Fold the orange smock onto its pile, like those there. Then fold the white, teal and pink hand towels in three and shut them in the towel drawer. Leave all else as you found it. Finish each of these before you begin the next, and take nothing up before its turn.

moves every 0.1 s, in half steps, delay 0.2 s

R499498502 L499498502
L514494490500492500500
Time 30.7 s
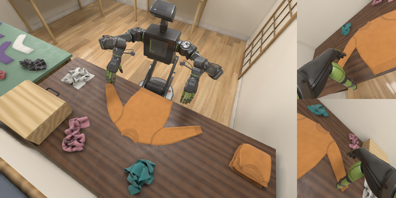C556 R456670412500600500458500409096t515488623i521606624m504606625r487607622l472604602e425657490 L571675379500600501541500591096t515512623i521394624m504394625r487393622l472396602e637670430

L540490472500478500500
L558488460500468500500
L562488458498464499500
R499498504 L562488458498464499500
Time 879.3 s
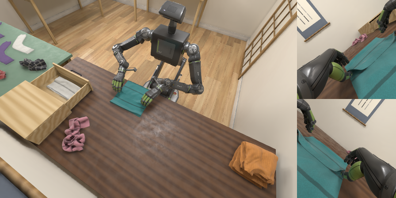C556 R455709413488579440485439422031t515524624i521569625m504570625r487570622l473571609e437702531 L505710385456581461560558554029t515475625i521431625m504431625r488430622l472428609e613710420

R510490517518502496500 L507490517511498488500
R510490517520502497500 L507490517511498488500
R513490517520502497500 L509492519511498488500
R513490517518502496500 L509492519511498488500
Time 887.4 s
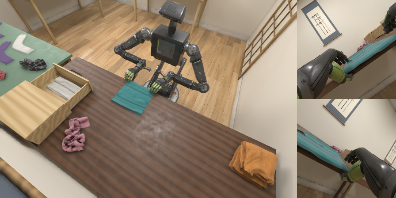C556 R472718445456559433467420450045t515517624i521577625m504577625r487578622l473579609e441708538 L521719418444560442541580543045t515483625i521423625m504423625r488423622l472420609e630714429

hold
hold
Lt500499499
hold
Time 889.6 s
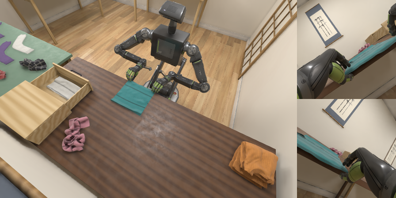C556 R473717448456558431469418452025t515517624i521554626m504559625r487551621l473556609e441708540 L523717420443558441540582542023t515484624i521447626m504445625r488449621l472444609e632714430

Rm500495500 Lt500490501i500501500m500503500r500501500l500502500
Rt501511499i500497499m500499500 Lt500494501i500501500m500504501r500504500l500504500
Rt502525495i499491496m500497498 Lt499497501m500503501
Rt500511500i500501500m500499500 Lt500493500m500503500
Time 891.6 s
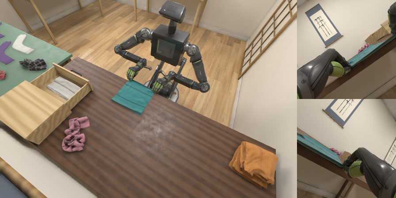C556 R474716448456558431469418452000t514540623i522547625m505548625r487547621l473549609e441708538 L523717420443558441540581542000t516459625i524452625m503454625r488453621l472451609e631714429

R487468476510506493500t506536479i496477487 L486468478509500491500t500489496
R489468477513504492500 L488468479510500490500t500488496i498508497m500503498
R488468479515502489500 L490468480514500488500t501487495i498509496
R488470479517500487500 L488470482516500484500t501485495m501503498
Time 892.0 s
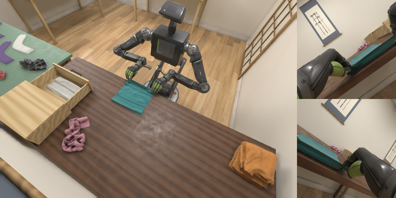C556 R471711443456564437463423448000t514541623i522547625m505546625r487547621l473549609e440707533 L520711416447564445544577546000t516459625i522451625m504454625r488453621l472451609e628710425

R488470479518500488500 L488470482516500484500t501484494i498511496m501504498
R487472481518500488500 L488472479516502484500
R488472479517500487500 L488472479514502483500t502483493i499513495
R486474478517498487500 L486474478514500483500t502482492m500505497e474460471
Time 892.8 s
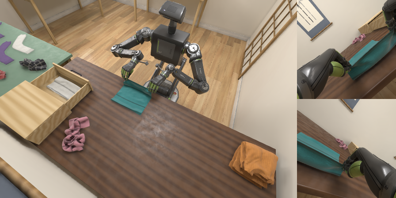C556 R466700434470585457452447430000t514541622i522548625m505546625r487547621l473549609e437697520 L515700407463585462559553561000t516459624i523451625m504453625r488453621l472451609e616695413

R484478471518494488500 L484478474515502486500
R484484471517492490500 L484482471515502486500
R484488471517490490500t506535479 L482488470513500485500
R482492470517490490500 L482492470512500487500
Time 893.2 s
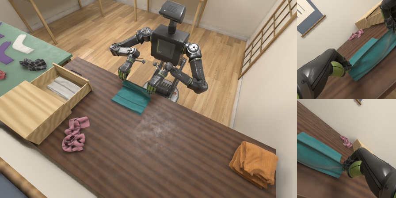C556 R463696429480592468451462422000t514542622i522548625m505546625r487547621l473549609e436690515 L512696401473592473564539566000t517458624i524450626m503454625r488453621l472451609e610689410

R482492470516492492500 L482494470514500488500
R483496468516492492500 L483494468515500486500
R482498467517492490500 L482498467515500486500
R479504468517492490500 L482504467512500487500
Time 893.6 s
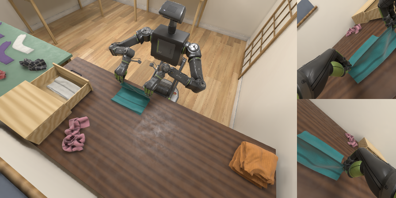C556 R459695422488597479454476414000t514542622i522548625m505546625r487547621l473549609e436687511 L508695395483597483568524569000t517458624i524450626m503454625r488453621l472451609e603684408

R480508466516492492500 L482508467512502487500
R480512466517492493500 L480514466513502485500
R482516467517492493500 L480516466512500487500t501478491i495515494
R480518466517492493500 L480518466512500487500t502474488i495517492m502507496
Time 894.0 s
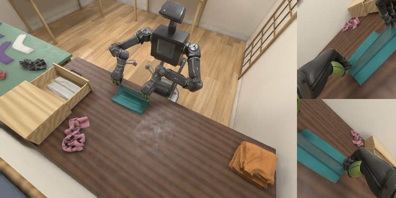C556 R455696415497600492459491409000t514542622i522548625m504546625r487547621l473549609e438684504 L504696388493600494570509570000t517458624i524450626m503454625r488453621l472451609e595680407

R482520467516492494500 L482518467514500488500t502470485i494519491m502508495
R483522468516494494500 L483522468512500487500t502474488i495517492m501507496
R482526470515496496500 L483526468511500488500t503471485i496520491m500509495
R481528472515496496500 L483528468510500490500t503468482i495522489m499511494
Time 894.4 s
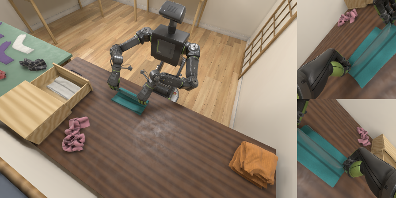C556 R451700408503600505464506407000t514542622i522548625m504546625r487547621l473549609e442681497 L499701381504600504571494570000t516457624i522449626m505453626r488453621l472451609e586677408

R484528471513496495500 L485528470510500490500t504464479i494524488m500512493
R484528471512496497500 L484528471508500489500t504462477i494525487
R484528474512496497500 L485526472507500490500t505462476i495526486m501512493
R490516486508496499500 L494516484i495527486
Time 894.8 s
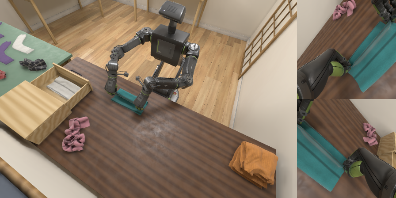C556 R448707402507598517468518407000t514543622i522548625m504546625r487547621l473549609e448679488 L496707374513598513570482569000t516456624i523449626m505453626r488453621l472451609e576675411

L501506496501500498500
R500496503
hold
hold
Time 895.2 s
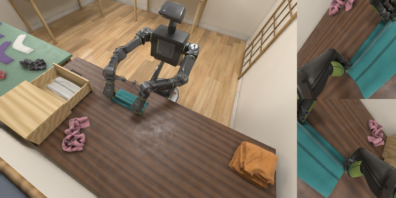C556 R446711398508597524471525408000t514543622i522548625m504546625r487547621l473549609e452677483 L494711371517597518569475568000t515455624i522449626m503455625r488453621l472451609e569673413

hold
R499496502496500502500t506534481i496477487m501489493 L503496500496500502500t505464477i496526486m502509494
R500494500493500503500t504523489i498487494m500498497r499506501l498506501 L502496501494500505500t503476487i497513494m501501497r499494501l499494501
R500494500493500503500t502498499i500507500m500514500r499515501l498517501 L502496501494500505500t500504499i499496499m500485501r499486501l498486501
R500496500493500503500t501479503i501520501m500527503r499523501l499524500 L501496498494500505500t500522501i500482500m499476501r499476501l499476500
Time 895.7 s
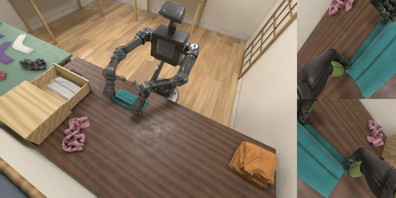C556 R445711398508597523471524407000t514543622i522548625m504546625r487547621l473549609e452677483 L494711370517597517569476568000t515455623i522449626m503455625r488453621l472451609e569673413

R500498500492500504500t500473503i503522499m501524501r500517500l501518500 L501498498494500505500t500529502i500482500m499475501r500482500l500482500
R503496500492498504500t501473502i501521498m501522500r502509499l501510499 L499498502495500507500t499527501i500481498m501481500r501490499
R504494498492498501500t500489500i500510499m500508498r501507499l501505499 L499496502495500507500t500511500i500491499m501492500r501494499l502494499
R502494497492500501500t500499500i500502500m500502500 L499496502494500505500t500501500i500497499m501498500
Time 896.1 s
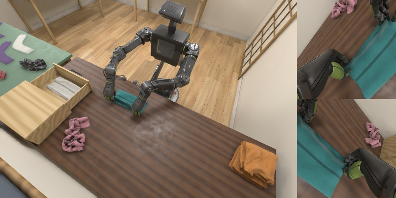C556 R445710397505598517471518406030t515524625i521569626m504570626r486568622l472572610e450679486 L493711370513598512570483569029t515475624i521431626m503431625r487431622l471429610e572675412

R501496498493500503500t500503500 L499496502494500505500
R501498498493498503500t500503500i500498500m500498500 L499496502494500505500i500501500
R503498500493498503500 L498496499495500507500e510502497
R503496500493498503500 L498498499495500507500e508500496
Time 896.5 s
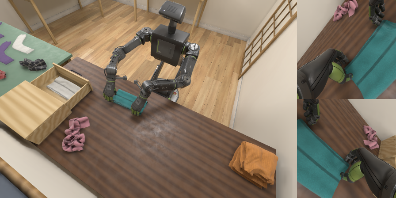C556 R445710396503599511471512405040t515519624i521574625m504574626r487574621l472575609e449680487 L492711370509599508571488570039t515480624i521426625m504426625r488427622l473424609e575677411

R502494497492500501500 L499496502494500505500
R501496498492500501500 L498496503494500505500
hold
R502498501499500502500
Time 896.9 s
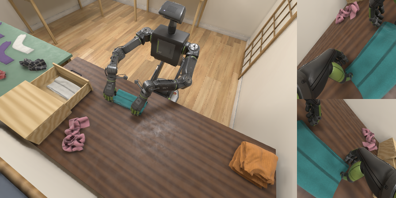C556 R445710395502600506472506404038t515520624i521574625m504574625r487574621l473576609e448682489 L491710370504600504571495570039t515480624i521426625m504427625r488426622l473424609e577677411

hold
hold
hold
hold
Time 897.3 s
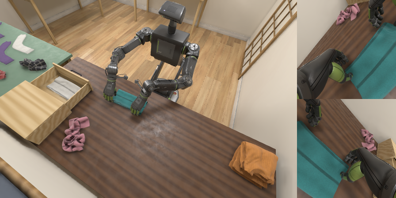C556 R445710395501600505472505404038t515520624i521574625m504574625r487574621l473576609e448682489 L491710369504600503571496570039t515480624i521426625m504427625r488426622l473424609e577677411

L503496502
hold
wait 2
R501500496493498503500e497500505 L495500497497502505500
R499502487488494503500 L491504491491504509500
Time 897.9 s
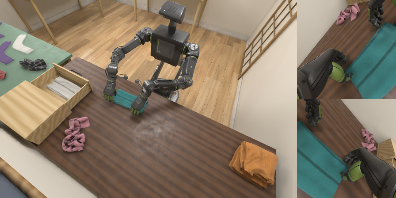C556 R445710395501600505472505404038t515520624i521574625m504574625r487574621l473576609e448682489 L491710369504600503571496570039t515480624i521426625m504427625r488426622l473424609e577677411

R499504487485494504500 L491504491489504512500
R503500490486494502500 L492504494492502511500
R505496493496496499500 L492498497498502503500
R506492499507496497500 L494492501505502493500
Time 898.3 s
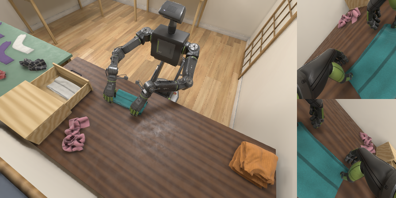C556 R445711392499600496475496403038t515520624i521574625m504574625r487574621l473576609e447683491 L489711367497600497573504568039t515480624i521426625m504427625r488426622l473424609e579679410

R506490502511496498500 L497490505510502490500
R508488503514496498500 L500490507510500490500
R507488505514498498500 L500490507509500491500
R507488505512498497500 L500488507509502491500
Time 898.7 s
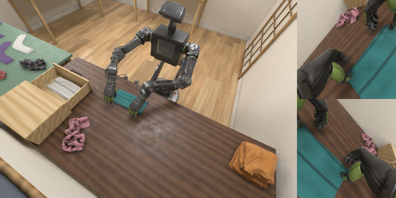C556 R446709392501600502479502402038t515520624i521574625m504574625r487574621l473576609e449681488 L488710368502600502574497568039t515480624i521426625m504427625r488426622l473424609e574677412

R505492503508498499500
hold
hold
hold
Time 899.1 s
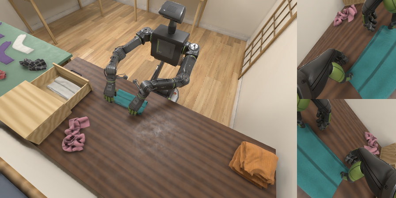C556 R447708392502600509480509402038t515520624i521574625m504574625r487574621l473576609e450678485 L488709369506600506574491567039t515480624i521426625m504427625r488426622l473424609e571674412

hold
R500506500 L502506501500498500500
R500514497500498500500 L500514503
R500520497500496500500 L500518503500498500500
R498518496 L502518501498496499500
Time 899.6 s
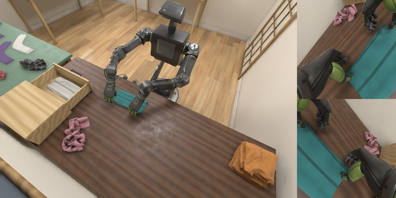C556 R446710392502600509481509402038t515520624i521574625m504574625r487574621l473576609e451679485 L488711369506600506573491567039t515480624i521426625m504427625r488426622l473424609e571675413

R498518496497498500500 L502518501
R500516497 L500516503500496500500
R499510502500498500500 L502508501
L502502501
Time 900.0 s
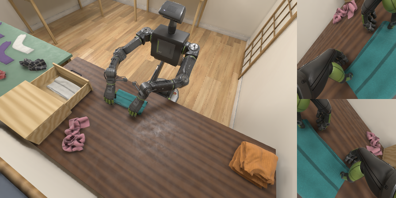C556 R446714391502600508482508402038t515520624i521574625m504574625r487574621l473576609e451681485 L488715369507600506572491569039t515480624i521426625m504427625r488426622l473424609e571677413

L502498501
R502496501
hold
R502498501 L502498501
R502500501 L502500501
R502502501 L502502501
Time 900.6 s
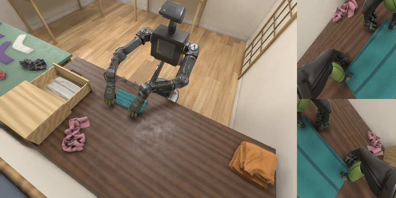C556 R446715391502600508483508402038t515520624i521574625m504574625r487574621l473576609e451681485 L488716369507600506571491570039t515480624i521426625m504427625r488426622l473424609e571678413

R502502501 L502502504
R503502502 L502502504
hold
R500500503 L503500500
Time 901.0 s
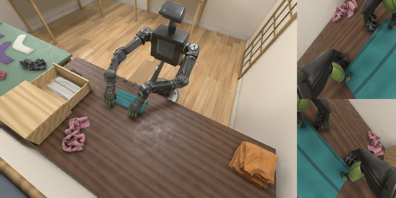C556 R446715391502600508483508402038t515520624i521574625m504574625r487574621l473576609e452681485 L488716369507600506571491570039t515480624i521426625m504427625r488426622l473424609e571678413

Ri499499501
hold
Li500501501
hold
R500502503
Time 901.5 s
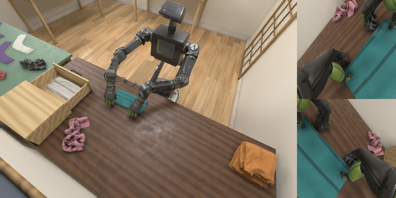C556 R446715391502600508483508402038t515520624i521573626m504574625r487574621l473576609e451682485 L488717369506600506571491570038t515480624i521427625m504427625r488426622l473424609e571678413

hold
L500502503
Ri500501500
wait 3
Li500499499
Ri501501499
hold
R500502503
hold
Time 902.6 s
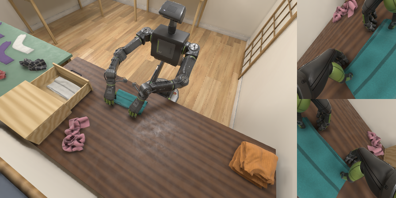C556 R446716391502600508483508402038t515520624i521573625m504573625r487574621l473576609e451682485 L488717369506600506571491570038t515480624i521427625m504427625r488426622l473424609e571678413

Rt500505500i500498501m500496501r500496500l500494500 Lt500495500i500503500m500504500r500505500l500505500
R502502504 L504500505i500503501
R503502507i500497501m500496500r500496500 L505500506m500504500r500505500l500505500
R503502510t500504500i500495500m500494500r500496500l500495500 L507500505t500496500i500504500m500504500r500505500l500505500
R503502510t500504500i500494500m500494500r500496500l500495500 L507502505t500496500i500506500m500504500r500505500l500505500
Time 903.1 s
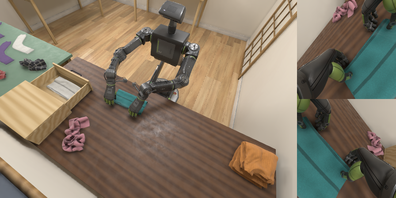C556 R446715391502600507483507402032t515525624i521573626m504570626r487570621l473570609e451682486 L488717369506600506571492570031t515475624i521428626m504430625r488431622l473429609e572678413

R503502507i500494500r500496500l500495500 L508502506i500506500m500504500r500505500l500505500
R503502507t500504500i500494500m500494500r500496500l500495500 L508500506t500496500i500505500m500504500r500505500l500505500
R503502510t500504500i500494500m500494500r500496500l500495500 L508500506t500496500i500506500m500504500r500505500l500505500
R503502510t500504500i500493500m500494500r500496500l500495500 L507500505t500496500i500506500m500504500r500505500l500505500
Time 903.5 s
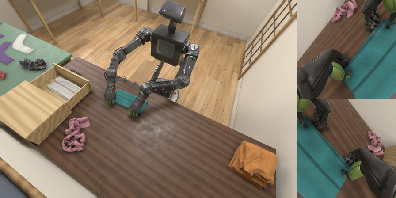C556 R446715392502600508483508402022t515528624i521567626m504564626r487566621l473564609e450683487 L489717370506600506571492570022t515471624i521434626m504435625r488437622l473435609e573679412

R503502507t500504500i500493500m500494500r500496500l500495500 L507500505t499496500i500506500m500505500r500505500l500505500
R503502507t500504500i499493499m500494499r500496500l500495500 L505500506t499496500i500506500m500505500r500505500l500505500
R501502508t500504500i499493499m500494499r500496500l500495500 L505500506t500496500i500506500m500505500r500505500l500505500
R501500508t499505500i500493500m500494500r500496500l500495500 L507500505t500495500i500507500m500505500r500505500l500505500
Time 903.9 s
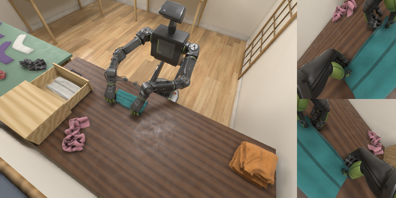C556 R446716393502600508483508402011t516533624i521560626m504556626r487561621l473558609e450683488 L490717371506600506571491570012t515467624i521440626m504441625r488443622l472441609e574680412

R501500508t499505500m500495500r500496500l500495500 L508500506t500495500i500507499m500505500r500505500l500505500
R503502507t499505500i500493500m500494500r500496500l500495500 Lt500494500i500508499m500505500r500505500l500505500
R503502507t499507499i500491498m500494499r500495500l500495500 L506502502t500493499i500508498m500506499r500505500l500505500
Rt499508499i500491498r500495500 Lt500495499i500508498m500507499r500504500l500504500
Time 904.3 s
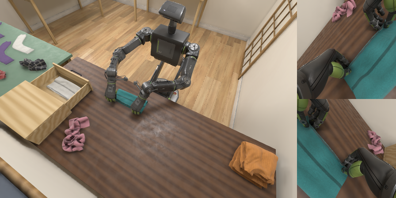C556 R446715395502600508483508402004t516535625i522556627m504552626r487557621l472553609e449683488 L490717372506600506571491570005t515464625i521444626m504444626r487448622l472446609e575680412

Rt501520493i499487495m500493496r500492500 L506502499t499497499i500503499m500508499
Rt503536484i497479491m501489494 Lt500487496i499508497m501504497
Rt506547473i496473486m502484491 Lt502470488i498516493m501508495
R498502503 Lt505456477i497524488m501511492
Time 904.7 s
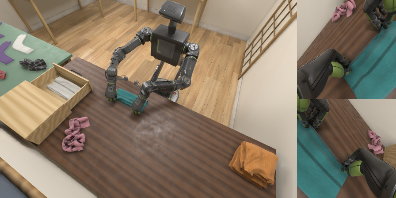C556 R447715395502600508483508402000t516536626i522552626m504550627r487550622l472549609e449684489 L490716372506600506571491569003t516465626i522446626m503448627r487453622l472451609e576680412

Lt505455474i497526487m501514493
Ri497472486
hold
Li497527487
